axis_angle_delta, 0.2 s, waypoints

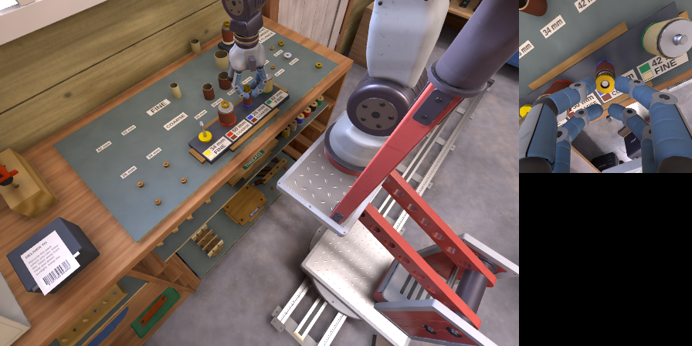R 628 50 934, 0 0 -100, -50 -87 0, 18, tips 18 -17 147, 18 17 147, -18 10 144, -18 -11 145. Base. Camera 228 465 1444, 32 -38 -87, -75 -66 1

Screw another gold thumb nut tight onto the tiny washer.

position: 1.0 0.8 0.0; rotation: 0.00 0.00 -1.00 41.3; gripper: 0.2; thumb: 0.0 0.7 -0.3; index: 0.1 -1.0 -0.3; middle: 0.0 -0.2 0.0; ring: 0.0 0.2 0.0
base: 0.0 0.0 0.0
